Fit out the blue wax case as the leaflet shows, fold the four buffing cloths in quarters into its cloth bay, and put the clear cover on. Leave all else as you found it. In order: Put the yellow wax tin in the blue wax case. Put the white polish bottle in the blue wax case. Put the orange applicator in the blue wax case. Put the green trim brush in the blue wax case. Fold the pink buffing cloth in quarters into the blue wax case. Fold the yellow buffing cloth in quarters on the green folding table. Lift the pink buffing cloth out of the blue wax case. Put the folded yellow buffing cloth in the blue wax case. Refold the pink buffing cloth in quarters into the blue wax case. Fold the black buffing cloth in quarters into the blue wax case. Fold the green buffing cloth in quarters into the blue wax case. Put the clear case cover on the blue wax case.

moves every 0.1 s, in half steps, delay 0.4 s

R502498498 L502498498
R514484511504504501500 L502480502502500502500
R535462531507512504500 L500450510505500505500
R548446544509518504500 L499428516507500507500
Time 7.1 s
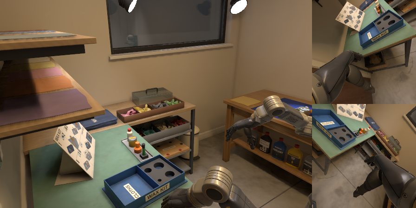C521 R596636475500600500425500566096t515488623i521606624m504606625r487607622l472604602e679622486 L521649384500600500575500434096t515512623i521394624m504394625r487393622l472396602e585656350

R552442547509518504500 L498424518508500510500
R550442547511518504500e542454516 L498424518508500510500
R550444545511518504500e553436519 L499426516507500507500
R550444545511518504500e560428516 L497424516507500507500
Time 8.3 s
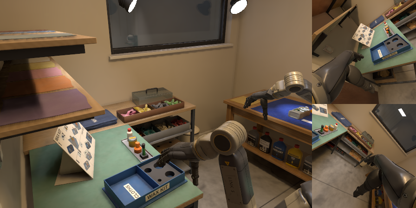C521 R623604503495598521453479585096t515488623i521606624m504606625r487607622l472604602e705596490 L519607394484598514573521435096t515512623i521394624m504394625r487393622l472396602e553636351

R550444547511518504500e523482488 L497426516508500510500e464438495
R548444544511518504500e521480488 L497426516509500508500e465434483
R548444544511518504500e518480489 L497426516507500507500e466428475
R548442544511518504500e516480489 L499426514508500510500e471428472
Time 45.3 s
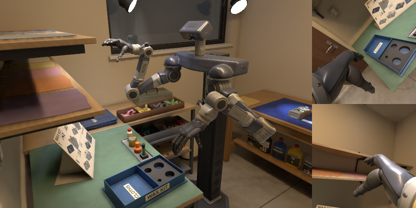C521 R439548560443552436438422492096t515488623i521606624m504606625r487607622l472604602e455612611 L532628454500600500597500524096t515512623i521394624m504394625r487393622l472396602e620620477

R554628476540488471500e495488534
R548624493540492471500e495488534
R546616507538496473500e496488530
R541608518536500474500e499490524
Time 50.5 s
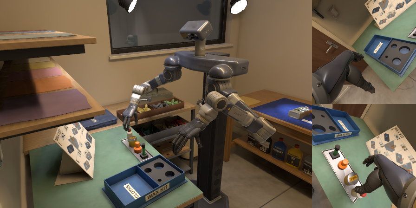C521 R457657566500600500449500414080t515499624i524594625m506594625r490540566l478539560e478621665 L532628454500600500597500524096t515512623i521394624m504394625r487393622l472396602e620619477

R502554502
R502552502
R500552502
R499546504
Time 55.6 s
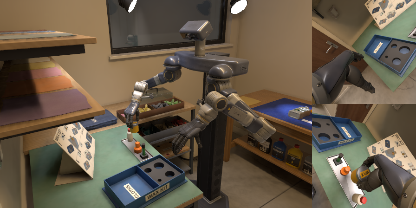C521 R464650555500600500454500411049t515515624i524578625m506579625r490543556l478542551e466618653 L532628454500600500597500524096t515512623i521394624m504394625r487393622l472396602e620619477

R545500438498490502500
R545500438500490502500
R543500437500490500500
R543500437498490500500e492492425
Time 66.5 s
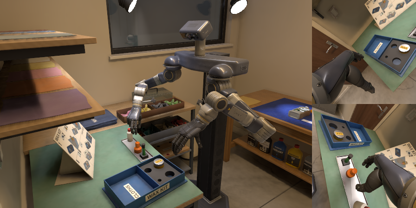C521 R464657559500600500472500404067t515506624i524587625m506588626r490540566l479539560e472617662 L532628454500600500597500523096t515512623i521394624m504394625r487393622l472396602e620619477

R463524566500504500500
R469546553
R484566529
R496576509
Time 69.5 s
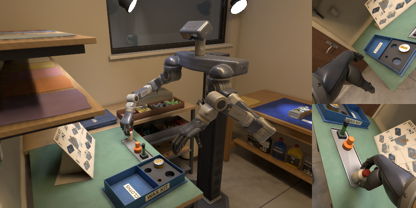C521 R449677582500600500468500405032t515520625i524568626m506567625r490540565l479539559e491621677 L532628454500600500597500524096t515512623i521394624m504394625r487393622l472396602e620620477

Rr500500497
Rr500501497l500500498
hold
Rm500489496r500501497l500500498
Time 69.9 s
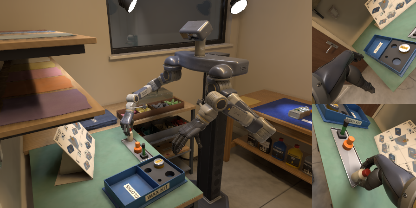C521 R449677582500600500468500405030t515522624i524567625m506566625r490540561l479540555e491621677 L532628454500600500597500524096t515512623i521394624m504394625r487393622l472396602e620620477

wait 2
Rr500501499l500501499
hold
R502490500
R502472500r499501499l500501499e491484504
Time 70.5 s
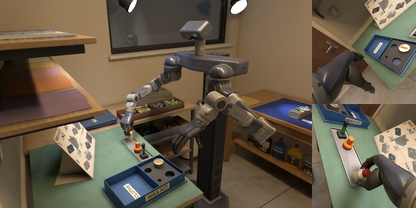C521 R449677582500600500468500405030t515522624i524567625m506566625r490541557l479540552e491621677 L532628454500600500597500524096t515512623i521394624m504394625r487393622l472396602e620620477

R502450502e486472507
R502430502
R502418500
R502414498
R507420487
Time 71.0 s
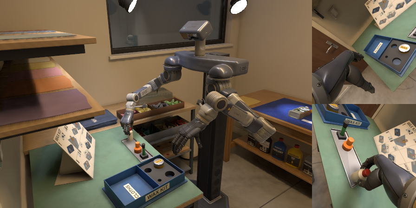C521 R449671582500600500468500405030t515522624i524567625m506566625r490542556l478542551e490617678 L532628454500600500597500524096t515512623i521394624m504394625r487393622l472396602e620619477

R515436466e454464483
R523458445500498500500t503522494i498490497
R528480428500494500500
R532496423500494500500
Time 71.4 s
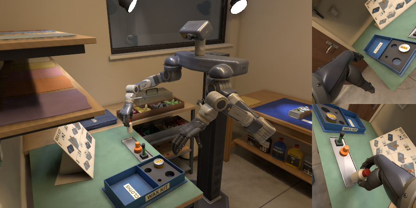C521 R450656582500600500468500405030t515522624i524567625m506566625r489543556l478542551e485610678 L532628454500600500597500524096t515512623i521394624m504394625r487393622l472396602e620619477

R532500423500496500500
R534500423500496500500
R534500423498494500500e450500425
R532500423498494502500e454498422
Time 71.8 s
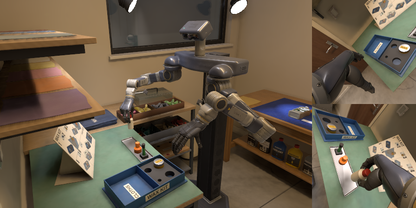C521 R455648569500600500470500404030t516522624i524567625m506566625r489543556l478542551e472607669 L532628454500600500597500524096t515512623i521394624m504394625r487393622l472396602e620619477

R531500425500496502500e459500419
R531500425500496500500e466502416
R532498423498496500500e472500413
R532498421498494500500t501521494e477498412
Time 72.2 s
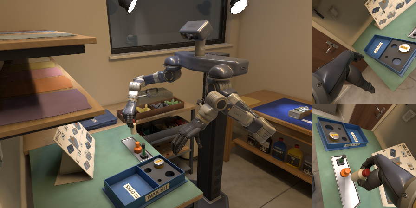C521 R461649552501600500474500403030t516522624i524567625m506566625r489543556l478542551e461608652 L532628454500600500597500524096t515512623i521394624m504394625r487393622l472396602e620619477

R534500421e483498411
R534500423500496502500
R531498425498494502500
R531498425498494500500
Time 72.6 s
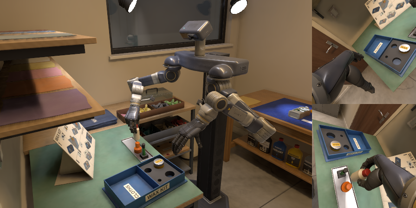C521 R469649532501600500478500402030t516522624i524567625m506566625r489543556l478542551e455607633 L532628454500600500597500523096t515512623i521394624m504394625r487393622l472396602e620620477

R531500425498496500500e504492415
R531500425500496502500e508488416
R531498425500496502500e514488419
R531504427498496500500
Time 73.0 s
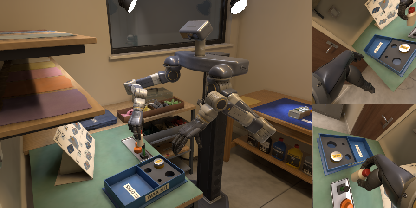C521 R476649515500600500482501402030t516522624i524567625m506566625r489543556l478542551e453607614 L532628454500600500597500523096t515512623i521394624m504394625r487393622l472396602e620619477

R528518432498494500500
R523538447
R512560472
R504568493e513530494
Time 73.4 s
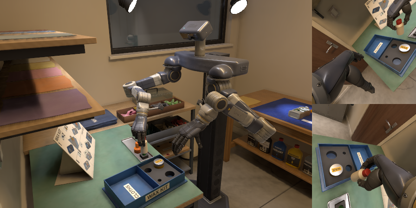C521 R481650499500600501484501401030t516522624i524567625m506566625r489543556l478542551e456605596 L532628454500600500597500524096t515512623i521394624m504394625r487393622l472396602e620619477

R500556502e508522502
R501536504
R501516504
R502502502t500521495
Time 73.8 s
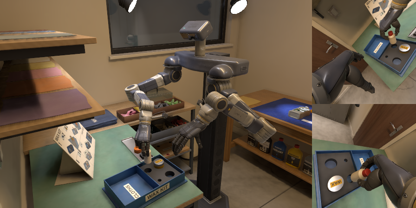C521 R485660489500600501487501401030t516522624i524567625m506566625r489543556l478542551e461610589 L532628454500600500597500524096t515512623i521394624m504394625r487393622l472396602e620620477

hold
hold
hold
hold
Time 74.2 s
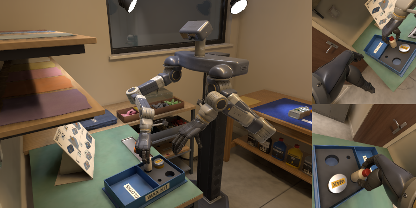C521 R485667489500600500487500401030t516522624i524567625m506566625r489543556l478542551e462612590 L532628454500600500597500523096t515512623i521394624m504394625r487393622l472396602e620620477

hold
hold
hold
R499502504
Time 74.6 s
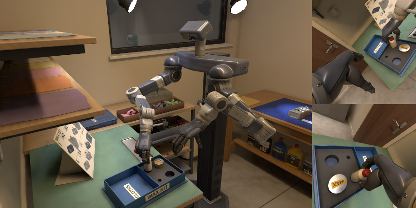C521 R485667489500600500486500401030t515521624i524567625m506566625r489543556l478542551e462612590 L532628454500600500597500524096t515512623i521394624m504394625r487393622l472396602e620620477

R497504504
R497506504
R500506502
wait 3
R499500504
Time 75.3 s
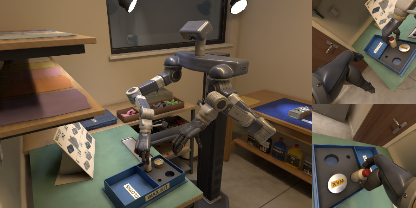C521 R485668489500600500486500401030t515521624i524567625m506566625r489543556l478542551e462613590 L532628454500600500597500524096t515512623i521394624m504394625r487393622l472396602e620620477

R499502504
R499502504t502522495
R502502502
R502502502
R501502504
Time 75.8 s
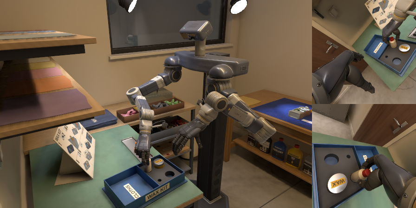C521 R485669489500600500487500401030t515521624i524567625m506566625r489543556l478542551e462613590 L532628454500600500597500524096t515512623i521394624m504394625r487393622l472396602e620620477

hold
hold
hold
R502504502
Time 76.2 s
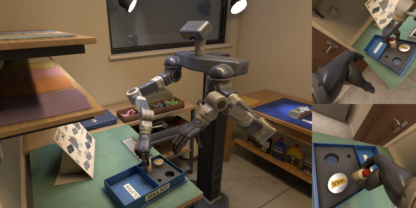C521 R485670489500600500486500401030t515521624i524567625m506566625r489543556l478542551e462614590 L532628454500600500597500524096t515512623i521394624m504394625r487393622l472396602e620620477

R502510502
R502512502
R500512502
R500512502
R502512502
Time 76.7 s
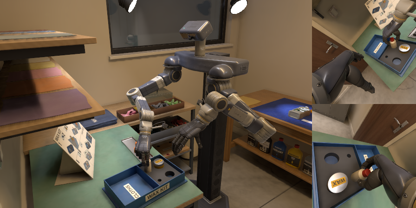C521 R485671490500600500486500401030t515521624i524567625m506566625r489543556l478542551e462615590 L532628454500600500597500524096t515512623i521394624m504394625r487393622l472396602e620620477

R502510502
R500510502
R500508502
R501506504
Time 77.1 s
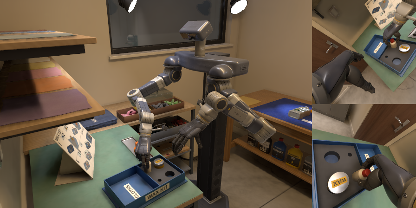C521 R485674489500600500487500401030t515521624i524567625m506566625r489543556l478542551e463616590 L532628454500600500597500524096t515512623i521394624m504394625r487393622l472396602e620620477

R501506504
R500506502
R500506502
hold
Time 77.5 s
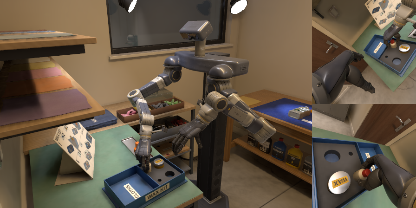C521 R485676489500600500487500401030t515521624i524567625m506566625r489543556l478542551e464617590 L532628454500600500597500524096t515512623i521394624m504394625r487393622l472396602e620620477

hold
Rt503522495m500490497
hold
hold
hold
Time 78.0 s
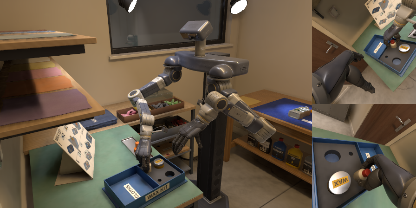C521 R485676489500600500487500401030t516521624i524567625m507566625r489543556l478542551e464617590 L532628454500600500597500523096t515512623i521394624m504394625r487393622l472396602e620620477

hold
R499504504t501512498i499495499m499495499
R499502504t500501500i500499500m500499500
Rt500499500i500501500m500501500
Rt500498500i500503500m500503500
Rt500497500i500504500m500504500
Rt500494500i500508500m500510500r500499502l500499501
Rt500494500i500509500m500511500r500499504l500499504
Rt500497500l501498506
Rr500499506l501499504
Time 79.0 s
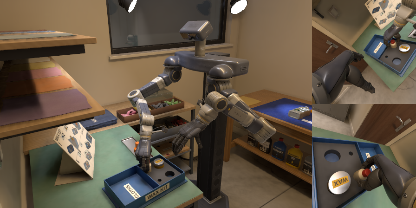C521 R485677489500600500487500401036t516518625i524570625m507569626r489543556l478542551e464617590 L532628454500600500597500524096t515512623i521394624m504394625r487393622l472396602e620620477

Rm499506500r500500504
R500494500i500502500m499507500r500500503l500500502
R500478500m499508500r500500502e495484497
R498456500t499500500r500500502e488474498
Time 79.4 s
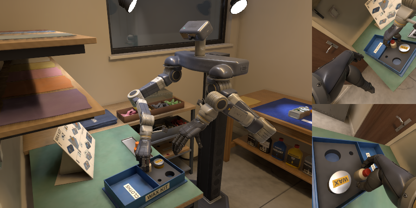C521 R485677490500600500487500401049t516513625i524579625m507576625r490541561l478540556e464617590 L532628454500600500597500524096t515512623i521394624m504394625r487393622l472396602e620619477

R499438504m500502500l501500502e486470497
R500426510m500498500r500500502e485468501
R494430529500502500500e480472520
R486446552500504500500m500498500r500499501l500499501e475482542
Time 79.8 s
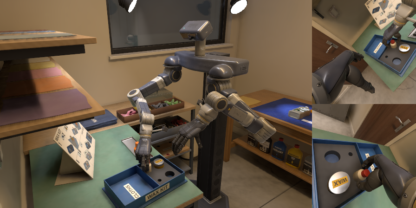C521 R485672489500600500487500401053t515513625i524580625m506583625r490541564l478540558e463615590 L532628454500600500597500523096t515512623i521394624m504394625r487393622l472396602e620619477

R478472571500506500500e476494560
R474492580500508500500
R475502585500508500500
R475502585502508500500
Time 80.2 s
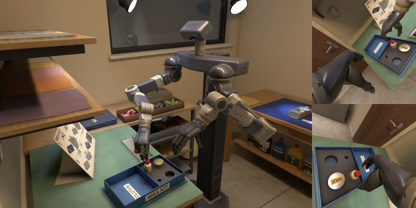C521 R483658495500600500485500401053t515513625i524580625m506581625r490541566l479539559e458609595 L532628454500600500597500524096t515512623i521394624m504394625r487393622l472396602e620620477

R475502585502508498500e494504582
R475500585500508498500e497500585
R475500585500508500500
R475502583502508500500
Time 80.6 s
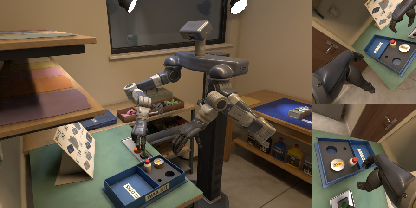C521 R477658513500600500479499402052t515513625i524580625m506581625r490540566l478539560e455612612 L532628454500600500597500523096t515512623i521394624m504394625r487393622l472396602e620620477

R475502583502508500500
R476504581500508500500e522496586
R479520573500506500500
R482542562502504500500
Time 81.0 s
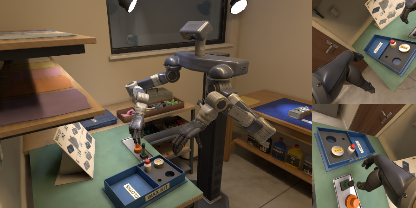C521 R472658531500600500473500404052t515513625i524580625m506581625r490540566l478539560e456613632 L532628454500600500597500524096t515512623i521394624m504394625r487393622l472396602e620620477

R489564537
R497574514500502500500
R499566504
R502546502
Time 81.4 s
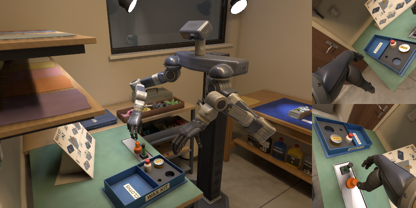C521 R467663546500600500468500405052t515513625i524580625m506581625r490540566l478539560e462614649 L532628454500600500597500523096t515512623i521394624m504394625r487393622l472396602e620619477

R502524502
R502506500500500500500
hold
hold
